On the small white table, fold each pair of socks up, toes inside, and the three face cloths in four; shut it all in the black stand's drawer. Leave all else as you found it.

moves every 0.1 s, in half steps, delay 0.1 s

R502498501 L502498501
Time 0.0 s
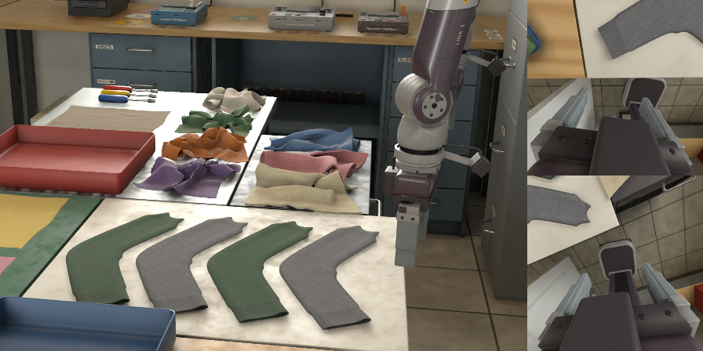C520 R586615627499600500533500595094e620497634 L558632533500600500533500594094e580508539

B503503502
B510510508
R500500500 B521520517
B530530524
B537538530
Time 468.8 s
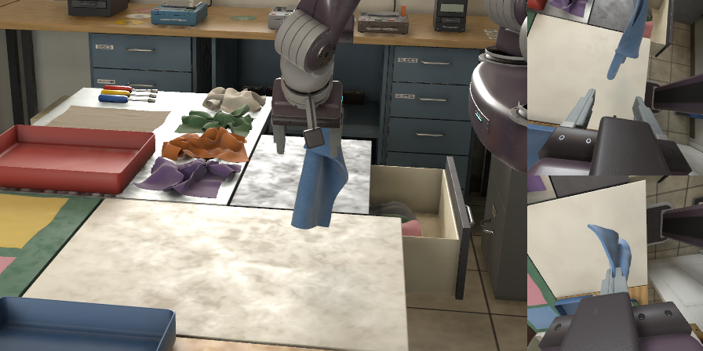C520 R526585594499600500599501487004e576481608 L519597549507581558599500488069e556495521

hold
hold
hold
hold
hold
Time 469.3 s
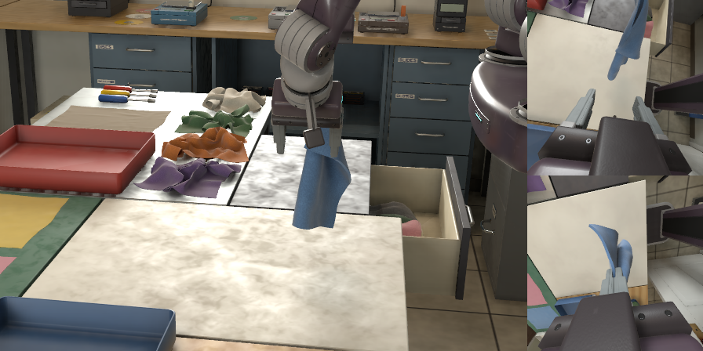C520 R526585594499600500599501487004e576481608 L519597549507581558599500488069e556495521

hold
hold
hold
hold
hold
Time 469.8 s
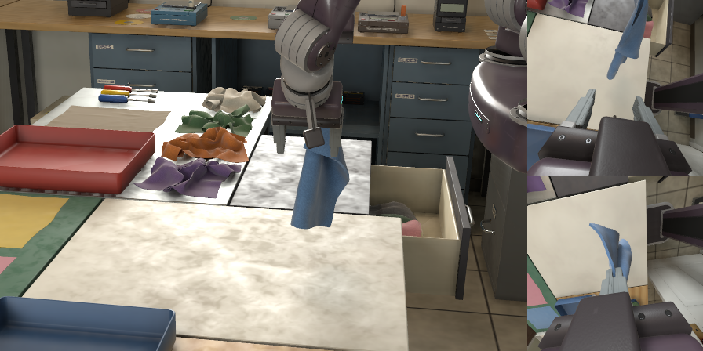C520 R526585594499600500599501487004e576481608 L519597549507581558599500488069e556495521

hold
hold
hold
hold
hold
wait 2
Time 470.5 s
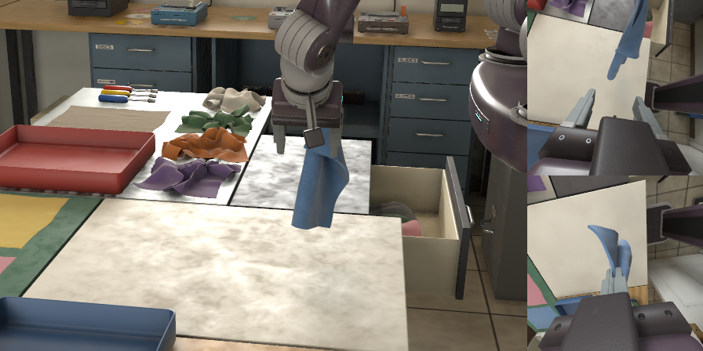C520 R526585594499600500599501487004e576481608 L519597549507581558599500488069e556495521

hold
hold
hold
hold
hold
hold
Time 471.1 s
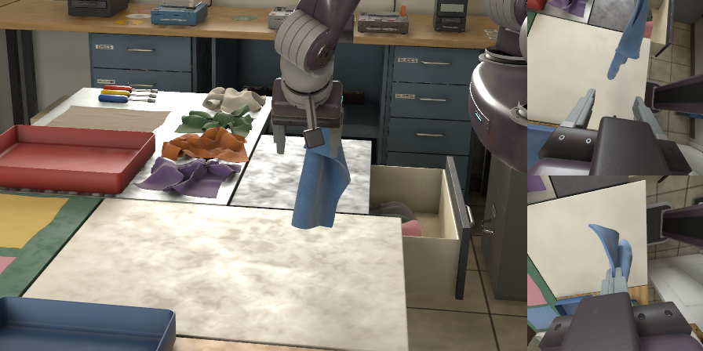C520 R526585594499600500599501487004e576481608 L519597549507581558599500488069e556495521

R520500497 L501498490498498501500
R535502494 L500500479494498500500
R544502492 L499500475491498502500
R542502493 L499502475491498502497
R537504494 L497502476491496502500
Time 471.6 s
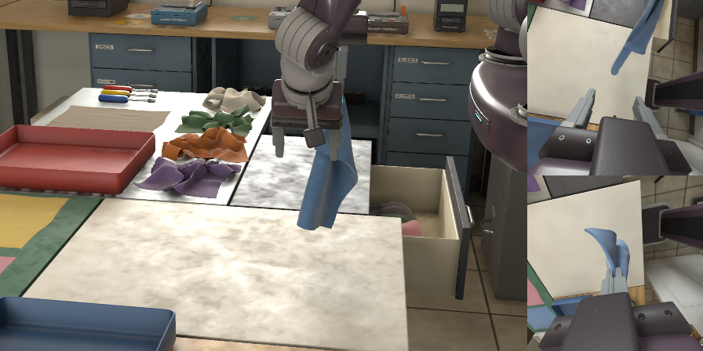C520 R532586592499600500599501487004e579480608 L518598545506584555599501489069e556494520

R535506496 L494504477491496502500
R532508497 L496504478491496502500
R530508496 L496504478492494500500
R528508496 L495504480490494499500
R526508497 L497504482489494501496
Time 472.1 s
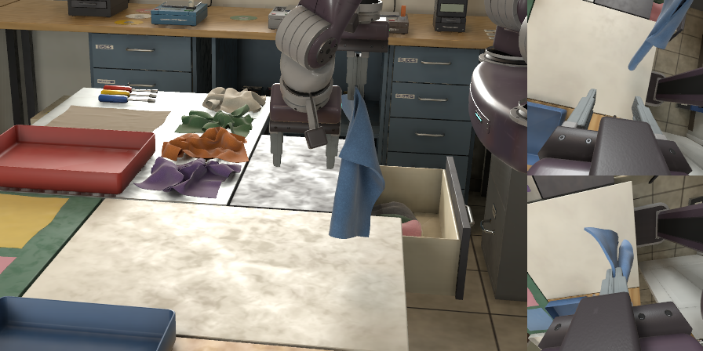C520 R540588591499600500599501487004e583478607 L517599539503587549600500493066e557494518

R521508498 L496506484491496502500
R519508499 L496506484492494500500
R515510498 L498506487492494500500
R513512500 L497506491491494502500
R515512500 L498506493491494502500
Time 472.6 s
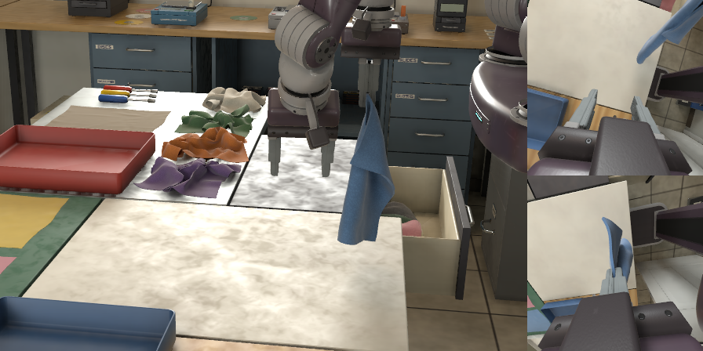C520 R545591590499600500599501487004e584478607 L515601534501591542600500498062e557494518

R512512501 L497506495492494500497
R508514500 L499508498490494499500
R506518502 L496508499490492499500
R499518502 L496510501492492500500
R495518503 L494512498492490500500
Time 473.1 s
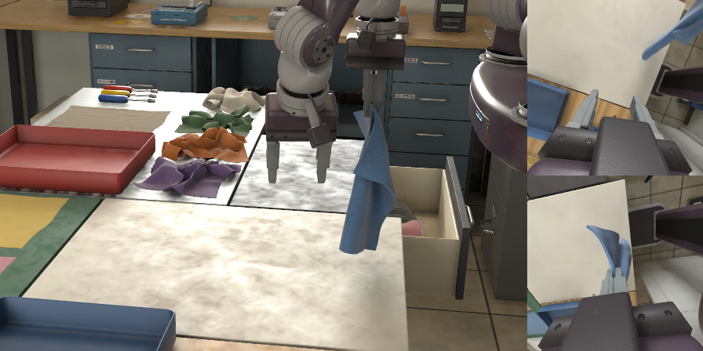C520 R546595590500600500599500487004e582479605 L514603533499594534600500505059e556494519

R487520502 L496514499490490499500
R479522502 L496516499490490499496
R474522505 L494516500490488499500
R469524506 L492518500490488499497
R467526505 L494518500490488499500
